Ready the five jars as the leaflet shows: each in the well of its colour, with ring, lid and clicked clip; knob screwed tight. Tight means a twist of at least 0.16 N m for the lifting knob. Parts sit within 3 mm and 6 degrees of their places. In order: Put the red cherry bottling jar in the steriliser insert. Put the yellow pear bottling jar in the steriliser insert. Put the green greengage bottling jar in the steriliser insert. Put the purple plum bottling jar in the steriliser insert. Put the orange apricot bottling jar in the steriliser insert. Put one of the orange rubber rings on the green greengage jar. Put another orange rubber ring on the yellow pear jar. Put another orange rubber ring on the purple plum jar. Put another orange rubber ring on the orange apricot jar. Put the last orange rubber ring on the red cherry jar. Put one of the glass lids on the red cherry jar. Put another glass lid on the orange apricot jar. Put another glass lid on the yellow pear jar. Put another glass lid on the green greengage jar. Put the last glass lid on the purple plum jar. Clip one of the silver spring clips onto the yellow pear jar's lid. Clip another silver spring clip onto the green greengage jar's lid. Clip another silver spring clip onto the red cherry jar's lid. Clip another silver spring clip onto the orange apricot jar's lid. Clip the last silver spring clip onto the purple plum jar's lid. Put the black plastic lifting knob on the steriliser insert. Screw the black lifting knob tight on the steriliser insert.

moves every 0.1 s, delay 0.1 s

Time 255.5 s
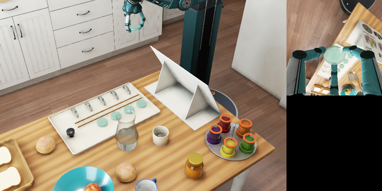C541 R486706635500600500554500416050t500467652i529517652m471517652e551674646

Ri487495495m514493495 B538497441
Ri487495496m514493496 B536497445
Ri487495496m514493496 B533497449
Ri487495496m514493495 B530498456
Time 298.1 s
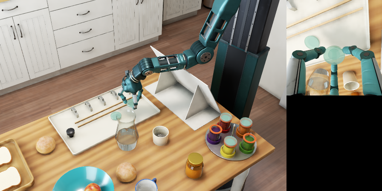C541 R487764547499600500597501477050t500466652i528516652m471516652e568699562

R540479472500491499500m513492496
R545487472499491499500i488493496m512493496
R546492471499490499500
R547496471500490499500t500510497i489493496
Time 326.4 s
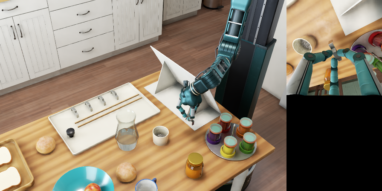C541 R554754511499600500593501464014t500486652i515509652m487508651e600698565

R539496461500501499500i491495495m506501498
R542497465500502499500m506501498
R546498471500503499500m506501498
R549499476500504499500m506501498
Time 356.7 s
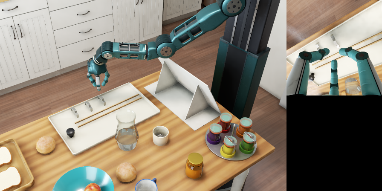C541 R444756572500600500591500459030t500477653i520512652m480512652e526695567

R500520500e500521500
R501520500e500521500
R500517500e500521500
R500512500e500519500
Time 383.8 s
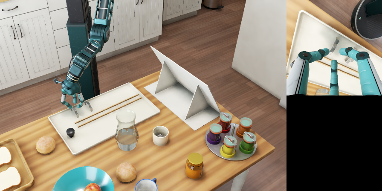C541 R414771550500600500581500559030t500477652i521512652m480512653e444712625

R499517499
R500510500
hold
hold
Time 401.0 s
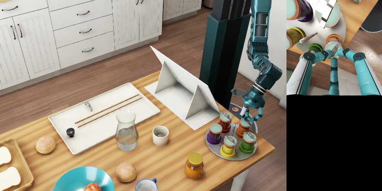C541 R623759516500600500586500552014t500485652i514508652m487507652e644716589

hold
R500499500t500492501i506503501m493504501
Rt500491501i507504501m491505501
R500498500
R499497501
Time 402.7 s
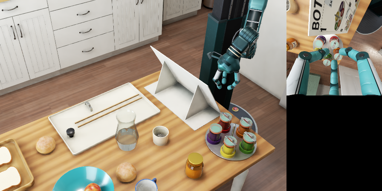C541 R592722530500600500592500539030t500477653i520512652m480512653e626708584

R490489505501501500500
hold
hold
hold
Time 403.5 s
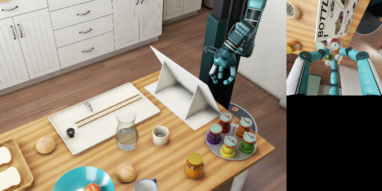C541 R588716533500600500593500538030t500477653i520512652m480512653e622705583

B481500523
R500499501 B477499529
B472499535
R501500500 B468499540
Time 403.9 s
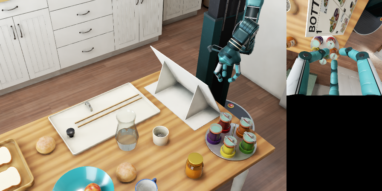C541 R593716536500600500590500544030t500477653i520512652m480512653e624705588

B464499544
B460498551
B455498557
R500499501 B452497561
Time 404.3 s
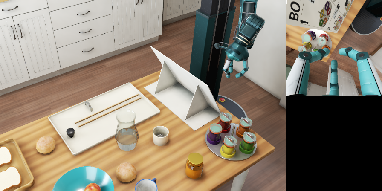C541 R603716544500600500583500555030t500477653i520512652m480512653e627705600

B449497565
B446497569
B443496572
B440496576
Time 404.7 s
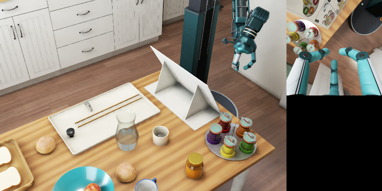C541 R616716561500600500570500572030t500477653i520512652m480512653e628705618

B438495578
R499500500 B437495581
R500500500 B435495583
B434495583
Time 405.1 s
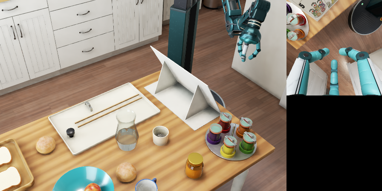C541 R626716581500600500550500586030t500477653i520512652m480512653e624705639

B433494585
B432494586
B432494585
B432494585
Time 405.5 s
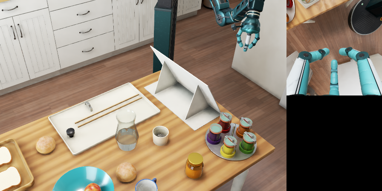C541 R632716605500600500527500596030t500477653i520512652m480512653e615705660

B432494585
B433494584
B435494583
B436494580
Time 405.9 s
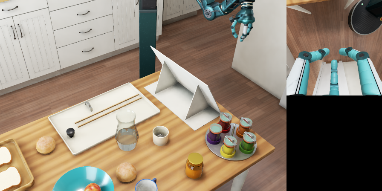C541 R630716629500600500501500600030t500477653i520512652m480512653e600705678

B437495577
B440495574
B443495572
B445495569
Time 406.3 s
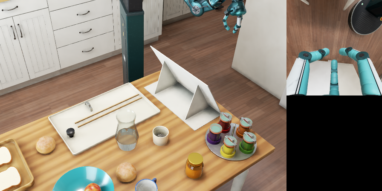C541 R624716651500600500477500597030t500477653i520512652m480512653e583705691

B448496563
B451496558
B455497553
R501501499 B458497548
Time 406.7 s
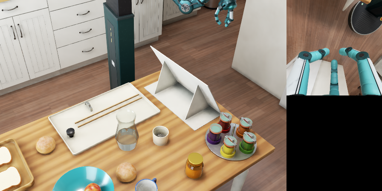C541 R616716666500600500460500592030t500477653i520512652m480512653e566705699

R501501499 B462498542
B467498537
R500500499 B471499531
B475499526
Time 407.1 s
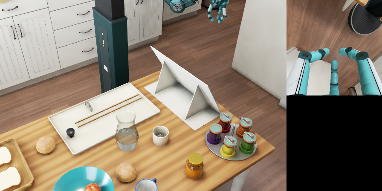C541 R607716678500600500446500584030t500477653i520512652m480512653e553705703

B480499520
B485499516
R501500500 B489500510
B494500506
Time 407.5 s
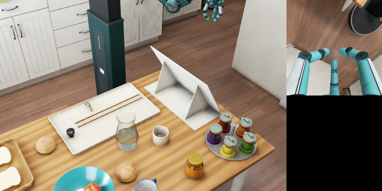C541 R602716681500600500441500581030t500477653i520512652m480512653e546705703

B498500501
B498500493
B496500480
R500500499 B493500465
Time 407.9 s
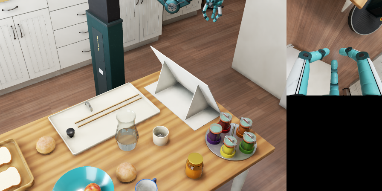C541 R601716679500600500441500581030t500477653i520512652m480512653e544705701

B491500452
R498500497 B489500441
B487500432
B485501424
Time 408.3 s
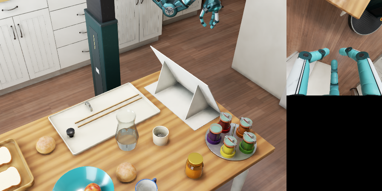C541 R593716657500600500453500589030t500477653i520512652m480512653e541705690

B484501419
R499499499 B484501417
B484501417
B484501420
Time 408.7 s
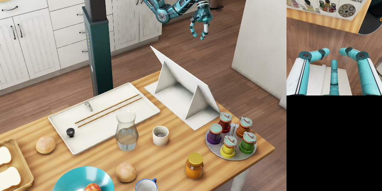C541 R578716630500600500471500596030t500477653i520512652m480512653e532705670

B485501425
B487501433
B489501443
R501500501 B491500456
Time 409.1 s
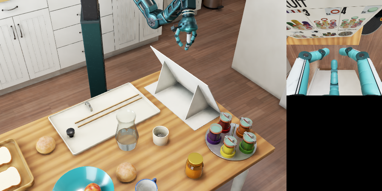C541 R553716603500600500494500600030t500477653i520512652m480512653e519705653

R502500502 B494500470
B497500484
R502500502
hold
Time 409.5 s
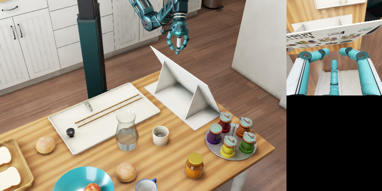C541 R544716595500600500502500600030t500477653i520512652m480512653e512705647

hold
hold
hold
hold
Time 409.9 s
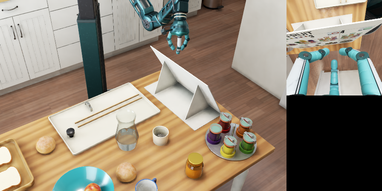C541 R544716596500600500502500600030t500477653i520512652m480512653e513705647

R494493492500501500500
R486487484500502500500
R474484476500504500500
R464486471500506500500
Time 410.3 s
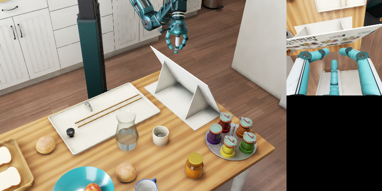C541 R542713592500600500503500600030t500477653i520512652m480512653e512703644

R456493472500508500500
R451503478500510500500
R450513484500511500500
R451521488499511500500
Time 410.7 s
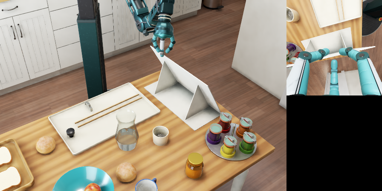C541 R522711580500600501517499599030t500477653i520512652m480512653e504701636

R453526491499511501500
R454528492500512501500
R454529492500512500500
R454530492500511500500
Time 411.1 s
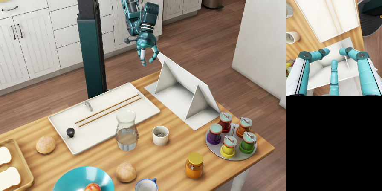C541 R502722575500600500533500594030t500477653i520512652m480512653e492708637

R454530492500511500500
R455529492500512501500
R455529493499512501500
R455529493499511500500
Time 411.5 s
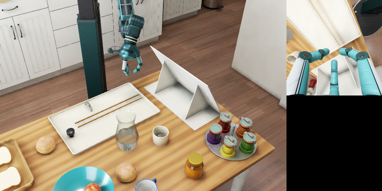C541 R482735571500600501549499587030t500477653i520512652m480512653e481714640

R454529492500511500500
R454529492500511501500
R454529492499512501500
R455529492499512500500
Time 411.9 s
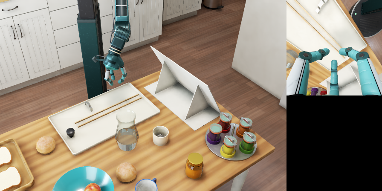C541 R465746568500600501561499579030t500477653i520512652m480512653e472716642

R455528492499511500500
R455528492500511501500
R455527492500511501500
R458526492499510501500
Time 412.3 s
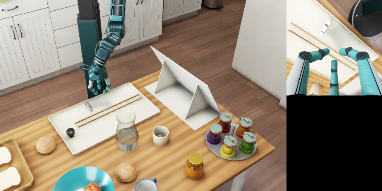C541 R443760564500600501575499566030t500477653i520512652m480512653e464715640

R466521493499508501500
R476515495499506501500
R488506497
R497501500499501500500
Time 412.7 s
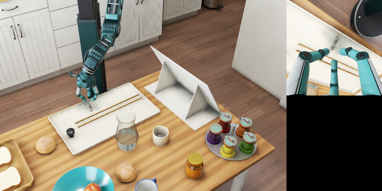C541 R430768561500600501582500558030t500477653i520512652m480512653e458710636

hold
hold
R500510500
R500519501500498500500
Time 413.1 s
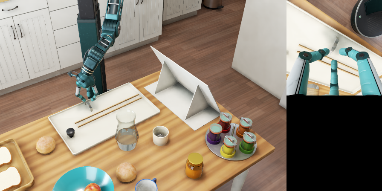C541 R430768561500600500582500558030t500477653i520512652m480512653e457711636

R500521501
R501518501
R501510501
R500503500
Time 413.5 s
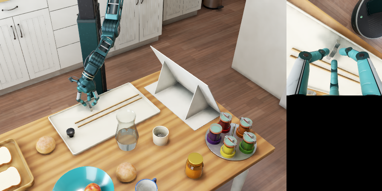C541 R430777562500600500581500559030t500477653i520512652m480512653e457710636

hold
R500500500
Rt500503500i498499500m503498500
Rt500506500i496498500m505497500
R500501500
Rt500506500i496498500m505497500
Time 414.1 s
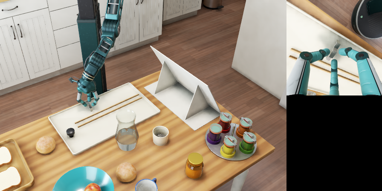C541 R430777562500600500581500559026t500479653i519511652m482511653e457710636

Ri496498500
Rt500501499i499499499m502499499
R500498500t500504497i495497497m506497496
R501488500t500506497i494496497m507496496
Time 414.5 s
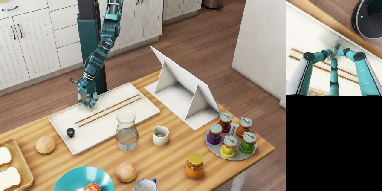C541 R430778562500600500581500559019t500483653i516509653m485509653e457710636

R505477500500499500500
R515467499500496500500
R524462498501494500500t500505498i498499499m504497498
R530459497501493500500m504497498
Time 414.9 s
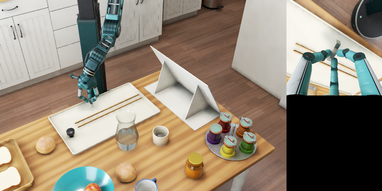C541 R433769561500600499579500561015t500483652i513508651m486508652e459712637

R532458497500493500500t500506497i498498499m505497498
R533458497500492500500
R533459497501492500500i497498499m504496498
R532459496501492500500
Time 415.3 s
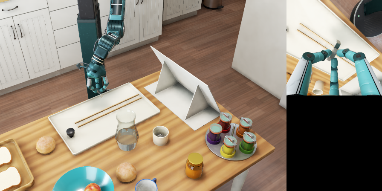C541 R444753561500600499574501568015t500483652i514508651m486508652e464712637

R532459497501493499500i498498499m504496498
R533458497501493499500i498498499m504496498
R533458496500492500500t500505498i499498499m503496498
R533459496500492500500i499498499m503496498
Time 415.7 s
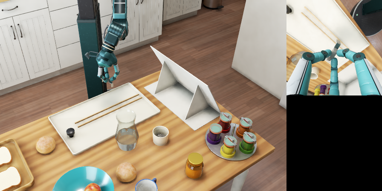C541 R460734559500600500564500577015t500483652i514508651m486508652e470707631

R533459497501492500500i500499499m502497498
R533458497501492500500i500498500m502497499
R532459497500492499500i500498500m502497499
R531460497500493499500i500498500m502496499
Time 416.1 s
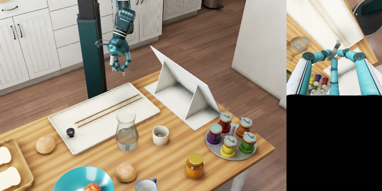C541 R474716558499600500555500584016t500483652i514508651m486508652e478698625

R530462497500493500500i500498500m502496499
R524470498500494500500i500498500m502496499
R517479499500496500500i500498499m502496498
R508489499i500498499m502496498
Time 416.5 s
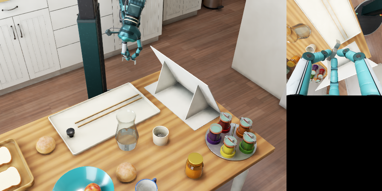C541 R486701557499600500547500589016t500483652i514508652m486508652e485688620

Ri500498499m502496498
Ri500498500m501496499
Rt500506498i500498500m501496499
R501500500i500498500m501497499
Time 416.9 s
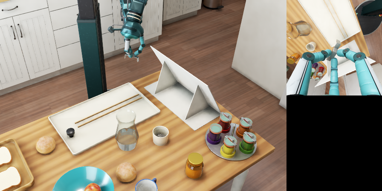C541 R489698557499600500545500590016t500483652i514508651m486508652e486686619

Ri500498500m502496499 B502500506
Rt500505498i500497500m502496499 B505500518
Ri500497499m502496498 B508500533
R503500501i500497499m502496498 B512500546
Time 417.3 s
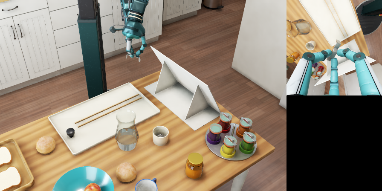C541 R490698557500600500544500590016t500484653i515508652m486508652e489686620

R503500502i500497499m502496499 B515501557
Ri500497500m502497499 B517501566
Ri500497500m502496499 B518501572
Ri500497499m502496498 B520501576
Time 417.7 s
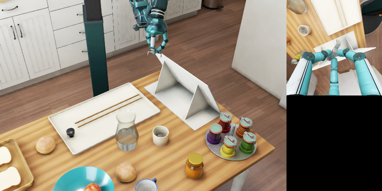C541 R519698567500600500528500596016t500484653i514508652m486508652e505686627

R500499501500499500500i500497499m502496498 B521502579
Ri500497499m502496498 B520502578
R501500501500500500500i500498500m502497499 B519502574
Ri500498500m502497499 B518501568
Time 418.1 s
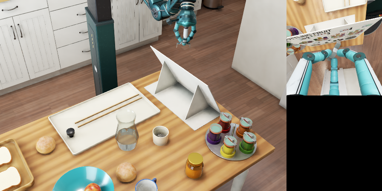C541 R554698587500600500505500600016t500484653i514508652m486508652e527686643

Ri500497500m502497499 B516501560
Ri500497499m502496498 B513501550
Ri500497499m502496498 B510501538
R498499499i500497499m502496498 B507501525
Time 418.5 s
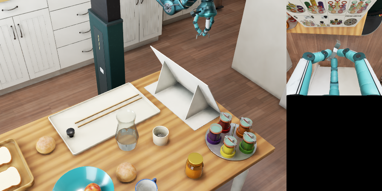C541 R578698609499600500487500599016t500484653i514508652m486508652e542686659

Ri500497500m502497499 B504500511
R498500498i500497500m502497499 B503500500
Ri500497499m502497499 B505500492
Ri500497499m502497499 B510500485
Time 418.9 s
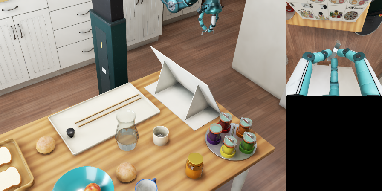C541 R584698615500600500483500598016t500484653i514508652m486508652e545686663

Ri500497499m502497499 B515500479
R502500501i501498500m502497499 B519500474
Ri501498500m502496499 B524500468
Ri500497499m502496498 B529499461
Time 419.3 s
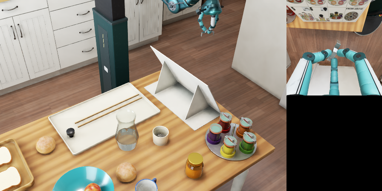C541 R583698612500600500488500599016t500484653i514508652m486508652e547686663

R499500499i500497499m502497498 B533499455
Ri500497499m502497498 B536499451
Ri500497500m502497499 B540498447
R501500501500501500500i500498500m502497499 B545498440
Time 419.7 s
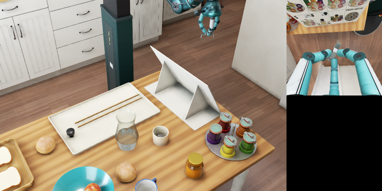C541 R582698606500600500501500600016t500484653i514508651m486508652e553686661

Ri500497500m502497499 B548497437
R501500500i500497499m502497499 B551497433
Ri500497499m502497499 B554497429
Ri500497499m502497499 B556496426
